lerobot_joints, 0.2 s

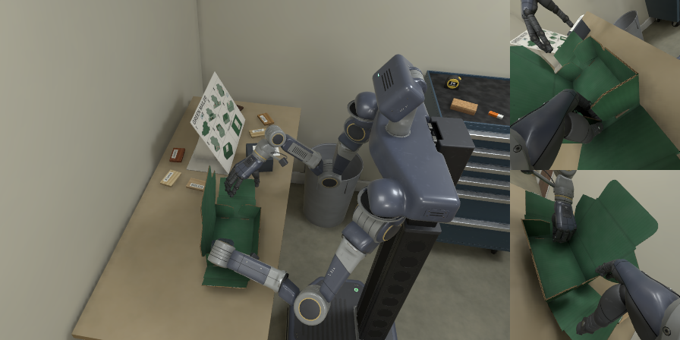R joints 31 20 -32 110 34 -87 -26, 477 -135 135, 12 6 -99, 77 63 12, 96, tips 15 -12 123, 21 106 124, 4 106 125, -13 107 122, -28 104 102. L joints 39 44 -67 71 73 -73 -73, 513 118 18, 11 0 -99, -4 100 -1, 0, tips 16 -39 124, 21 -53 125, 5 -51 125, -13 -49 121, -27 -50 109. Torso joints 598. Base. Camera 350 957 1241, 6 -73 -68, -99 -10 2
{"right_j1.pos": 30.9, "right_j2.pos": 20.2, "right_j3.pos": -32.2, "right_j4.pos": 110.3, "right_j5.pos": 33.6, "right_j6.pos": -86.9, "right_j7.pos": -26.0, "right_grip.pos": 100, "right_thumb_x.pos": 14.9, "right_thumb_y.pos": -11.8, "right_thumb_z.pos": 122.7, "right_index_x.pos": 21.0, "right_index_y.pos": 105.7, "right_index_z.pos": 124.1, "right_middle_x.pos": 4.2, "right_middle_y.pos": 106.1, "right_middle_z.pos": 125.5, "right_ring_x.pos": -12.6, "right_ring_y.pos": 107.0, "right_ring_z.pos": 121.9, "right_little_x.pos": -27.9, "right_little_y.pos": 104.1, "right_little_z.pos": 102.4, "left_j1.pos": 39.4, "left_j2.pos": 44.4, "left_j3.pos": -66.8, "left_j4.pos": 71.4, "left_j5.pos": 73.3, "left_j6.pos": -72.9, "left_j7.pos": -73.1, "left_grip.pos": 0, "left_thumb_x.pos": 16.3, "left_thumb_y.pos": -39.4, "left_thumb_z.pos": 123.7, "left_index_x.pos": 21.1, "left_index_y.pos": -52.9, "left_index_z.pos": 124.8, "left_middle_x.pos": 4.6, "left_middle_y.pos": -51.0, "left_middle_z.pos": 124.7, "left_ring_x.pos": -12.7, "left_ring_y.pos": -49.3, "left_ring_z.pos": 120.6, "left_little_x.pos": -27.2, "left_little_y.pos": -49.7, "left_little_z.pos": 108.9, "t1.pos": 598.3, "forward.pos": 0.0, "left.pos": 0.0, "turn_left.pos": 0.0}

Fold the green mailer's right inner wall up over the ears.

{"right_j1.pos": 32.9, "right_j2.pos": 15.8, "right_j3.pos": -30.3, "right_j4.pos": 115.7, "right_j5.pos": 25.6, "right_j6.pos": -85.8, "right_j7.pos": -18.9, "right_grip.pos": 100, "right_thumb_x.pos": 14.8, "right_thumb_y.pos": -12.3, "right_thumb_z.pos": 123.7, "right_index_x.pos": 21.0, "right_index_y.pos": 105.9, "right_index_z.pos": 124.5, "right_middle_x.pos": 4.2, "right_middle_y.pos": 106.3, "right_middle_z.pos": 125.5, "right_ring_x.pos": -12.6, "right_ring_y.pos": 107.3, "right_ring_z.pos": 121.1, "right_little_x.pos": -27.8, "right_little_y.pos": 104.4, "right_little_z.pos": 102.5, "left_j1.pos": 39.0, "left_j2.pos": 44.2, "left_j3.pos": -67.0, "left_j4.pos": 70.1, "left_j5.pos": 73.0, "left_j6.pos": -72.3, "left_j7.pos": -73.8, "left_grip.pos": 0, "left_thumb_x.pos": 16.7, "left_thumb_y.pos": -54.4, "left_thumb_z.pos": 117.8, "left_index_x.pos": 20.3, "left_index_y.pos": -45.8, "left_index_z.pos": 122.1, "left_middle_x.pos": 4.8, "left_middle_y.pos": -47.6, "left_middle_z.pos": 123.3, "left_ring_x.pos": -12.6, "left_ring_y.pos": -48.8, "left_ring_z.pos": 120.4, "left_little_x.pos": -27.2, "left_little_y.pos": -49.6, "left_little_z.pos": 108.9, "t1.pos": 597.8, "forward.pos": 0.0, "left.pos": 0.0, "turn_left.pos": 0.0}
